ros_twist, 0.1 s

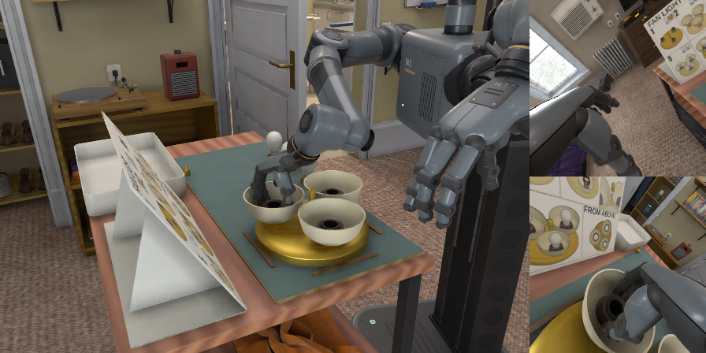R 515 182 78, 3 -4 -100, 59 -81 5, 47, tips 18 14 123, 26 77 125, 6 77 125, -13 42 57. L 352 572 277, 0 0 -100, -94 -35 1, 96, tips 17 13 122, 29 -106 123, 6 -107 125, -18 -107 121. Camera 630 1012 518, -11 -90 -41, -99 13 -3

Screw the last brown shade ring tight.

right_twist: {linear: {x: 0.000, y: -0.001, z: 0.040}, angular: {x: -0.02, y: 0.00, z: 0.33}}
right_gripper: {position: 0.050}
right_thumb: {thumb_x: 0.000, thumb_y: 0.000, thumb_z: 0.000}
right_index: {index_x: 0.000, index_y: 0.000, index_z: 0.000}
right_middle: {middle_x: 0.000, middle_y: 0.014, middle_z: -0.007}
right_ring: {ring_x: 0.000, ring_y: 0.000, ring_z: 0.000}
left_twist: {linear: {x: 0.000, y: 0.000, z: 0.000}, angular: {x: 0.00, y: 0.00, z: 0.00}}
left_gripper: {position: 0.096}
left_thumb: {thumb_x: 0.000, thumb_y: 0.000, thumb_z: 0.000}
left_index: {index_x: 0.000, index_y: 0.000, index_z: 0.000}
left_middle: {middle_x: 0.000, middle_y: 0.000, middle_z: 0.000}
left_ring: {ring_x: 0.000, ring_y: 0.000, ring_z: 0.000}
